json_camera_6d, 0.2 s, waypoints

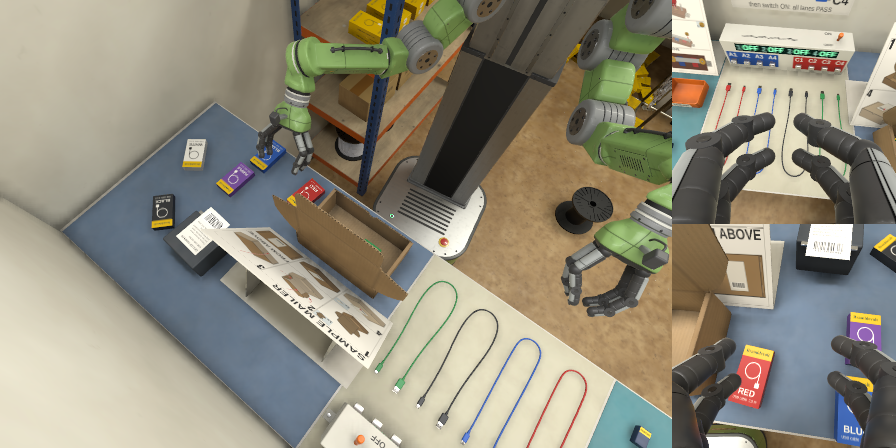R -139 -166 961, -29 81 51, -86 -45 23, 84, tips 18 -50 147, 18 50 147, -18 49 147, -18 -50 147. L 419 127 633, -40 82 41, -83 -51 21, 15, tips 18 16 147, 18 -16 146, -18 -16 147, -18 16 147. Base. Camera 1763, 2 -41 -91
{"right": {"position": [-0.139, -0.166, 0.961], "rotation": [-0.412, 0.375, -0.830, -0.864, -0.450, 0.225], "gripper": 0.084, "thumb": [0.018, -0.050, 0.147], "index": [0.018, 0.050, 0.147], "middle": [-0.018, 0.049, 0.147], "ring": [-0.018, -0.050, 0.147]}, "left": {"position": [0.419, 0.127, 0.633], "rotation": [-0.384, 0.260, -0.886, -0.832, -0.513, 0.210], "gripper": 0.015, "thumb": [0.018, 0.016, 0.147], "index": [0.018, -0.016, 0.146], "middle": [-0.018, -0.016, 0.147], "ring": [-0.018, 0.016, 0.147]}, "base": [0.000, 0.000, 0.000]}

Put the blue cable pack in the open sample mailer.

{"right": {"position": [-0.156, -0.208, 0.989], "rotation": [-0.440, 0.343, -0.830, -0.831, -0.507, 0.230], "gripper": 0.084, "thumb": [0.018, -0.050, 0.147], "index": [0.018, 0.049, 0.147], "middle": [-0.018, 0.049, 0.147], "ring": [-0.018, -0.049, 0.147]}, "left": {"position": [0.420, 0.127, 0.633], "rotation": [-0.384, 0.260, -0.886, -0.833, -0.512, 0.211], "gripper": 0.015, "thumb": [0.018, 0.015, 0.146], "index": [0.018, -0.016, 0.147], "middle": [-0.018, -0.016, 0.147], "ring": [-0.018, 0.016, 0.147]}, "base": [0.000, 0.000, 0.000]}
